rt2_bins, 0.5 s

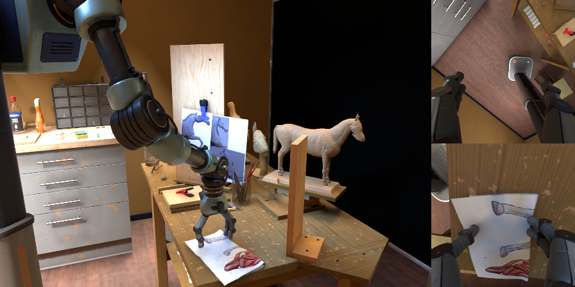R 271 -443 810, 1 -1 -100, 86 -52 2, 82, tips 0 -50 145, 12 49 147, -12 49 147. L 314 326 1378, 0 0 -100, 0 -100 0, 126, tips 0 75 145, 12 -74 147, -12 -74 147. Camera -561 -846 1353, 87 42 -25, 43 -90 -1

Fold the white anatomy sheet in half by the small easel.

0 127 128 128 127 127 128 56 128 123 128 128 132 128 128 132 128 128 128 128 128 128 128 0 128 128 128 128 128 128 128 128 128
